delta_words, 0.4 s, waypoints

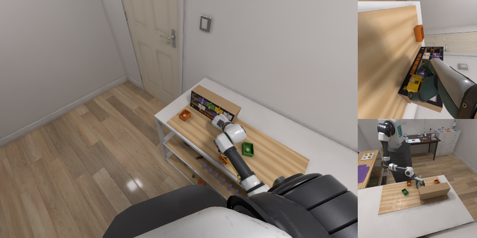R 250 671 488, 46 73 51, -74 0 67, 42, tips 15 8 124, 15 86 126, 7 44 73, -10 41 64, -22 39 56. Base. Camera 745, 0 78 62, 100 0 0

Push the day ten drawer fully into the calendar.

R right 12 down 9 near 35 close 1t500500500i500500500m500500500r500500502l500500502 B500500500
